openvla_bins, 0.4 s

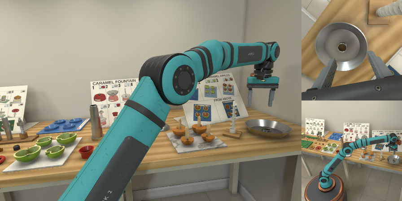R 504 13 715, 5 98 21, -90 -5 44, 66. Base. Camera 337, -6 -98 -21

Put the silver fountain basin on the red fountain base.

147 154 127 128 128 128 153 128 128 128
